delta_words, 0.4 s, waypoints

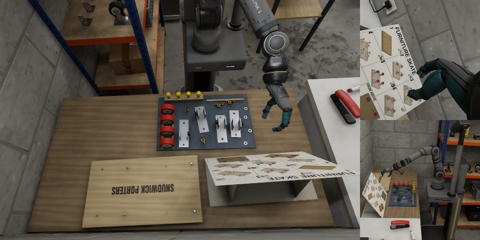R 243 575 269, -24 88 -41, 34 -32 -89, 44, tips 13 11 104, 20 68 105, 6 68 105. Base. Camera 890, -5 90 44, 100 5 0

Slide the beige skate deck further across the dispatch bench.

R left 13 up 1 away 42 tipaway 0 open 1t500500500i500501500m500500500 B500500500
